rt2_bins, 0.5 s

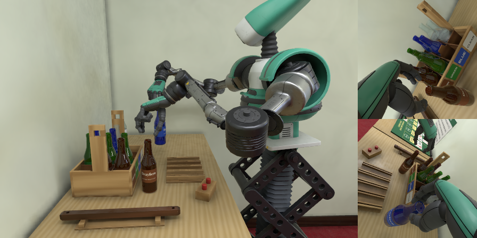R 472 -217 1047, 0 -1 -100, 31 95 -1, 20, tips 15 29 124, 24 63 125, 6 65 125, -10 42 56, -22 42 51. L 499 100 1016, 23 23 -94, -90 42 -12, 42, tips 15 -18 124, 24 -75 125, 6 -75 126, -10 -40 66, -21 -39 60. Base. Camera 418 922 1238, -3 -98 -21, -100 4 -1

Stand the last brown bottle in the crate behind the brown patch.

0 172 196 164 128 128 85 241 128 128 128 128 128 128 128 128 128 128 129 128 128 128 128 128 128 128 128 128 128 143 128 128 128 128 128 128 128 128 128 128 128 128 128 128 128 128 128 128
